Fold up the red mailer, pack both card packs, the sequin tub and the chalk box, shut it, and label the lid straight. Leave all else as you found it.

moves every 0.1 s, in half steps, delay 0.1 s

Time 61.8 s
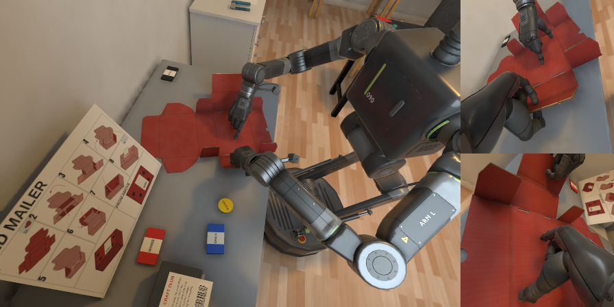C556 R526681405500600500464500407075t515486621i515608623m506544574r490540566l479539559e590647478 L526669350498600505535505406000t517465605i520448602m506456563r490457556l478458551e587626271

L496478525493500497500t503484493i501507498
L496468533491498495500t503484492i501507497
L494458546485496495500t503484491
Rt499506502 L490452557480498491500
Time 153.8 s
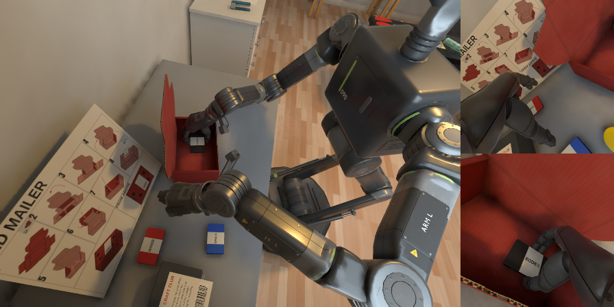C556 R481680384498600500400498490054t515507625i524576626m507576626r490542557l478541552e558656442 L482649306500600500595500470096t515512623i523394624m506393625r490460566l478461560e570601255

R502498502t500494500i500507500m500507500r500500501l500500501
Rt500491500i500511500m500511500r500499502
Rr500498506l501497503
Rt500498500r500499505l501498504
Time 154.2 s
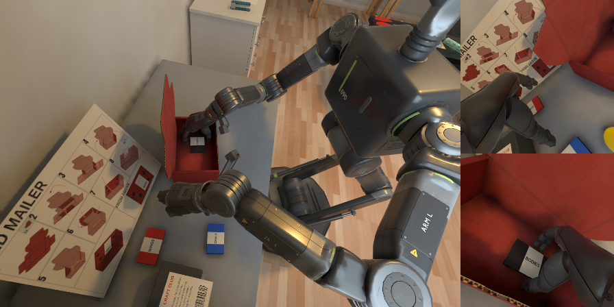C556 R481680384498600500400498491071t515500625i524586626m507586626r490541559l478541553e558656442 L482649306500600500595500470096t515512623i523394624m506393625r490460566l478461560e570601255

Rt500503500
Rt500505500r500500503l500500502
Rt500505500l500500502
Rr500500502
Rl500500502
Rr500500501
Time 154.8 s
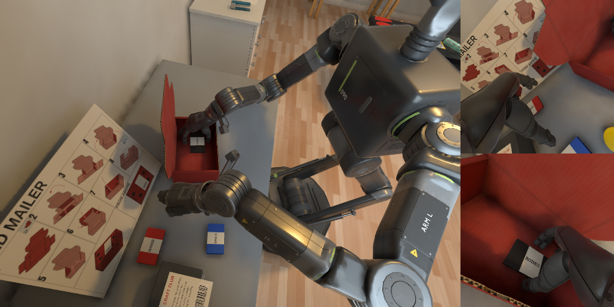C556 R481680384498600500400498491069t515504625i524588626m507588626r490540565l478539559e558656442 L482649306500600500595500470096t515512623i523394624m506393625r490460566l478461560e570601255

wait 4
R501500504
hold
hold
hold
Rt499501500
hold
hold
Rt499501499
hold
hold
R500456502t499501500 L470498477500498500500
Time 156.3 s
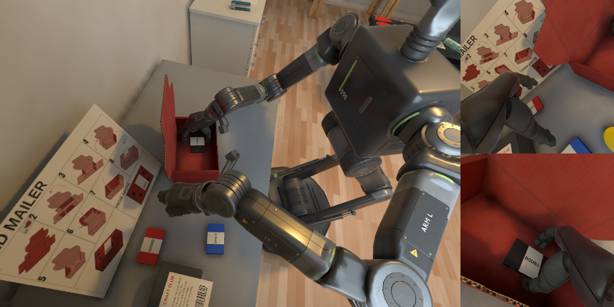C556 R481680384498600500400498491068t515505624i524588626m507588626r490540566l478539559e558656442 L482649306500600500595500470096t515512623i523394624m506393625r490460566l478461560e570601255

R500414502t499501500m499501499e465478498 L437498450500494502500
R500384502 L413498432500490502500
R501390506500498498500t500500501 L413502434500488502500t500493501i500506501m500503500
R502396526495488497500 L418516437500486502500t500487501i500511501m500509500
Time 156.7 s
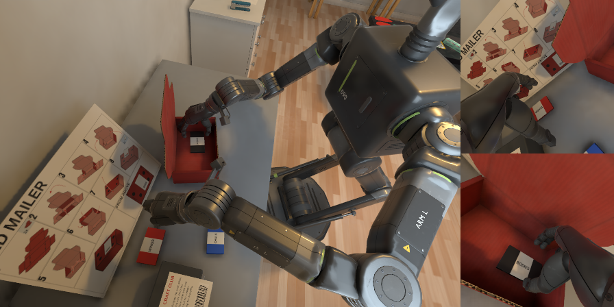C556 R481667385497600500400497491068t514505624i524588626m506589625r490540566l478539559e553653442 L472649298500600500596500473096t515512623i523394624m506393625r490460566l478461560e566601258

R505408550491478495500 L427534442499484504500t500485501i500514501m500512500
R505440576489470494500 L448562458499486504500t500494500i500510500m500512500
R505470586486466492500 L470580479499488504500t500495500i500505500m500505500
R506492590486464492500 L490582492498492502500i500502500m500505500e492532522
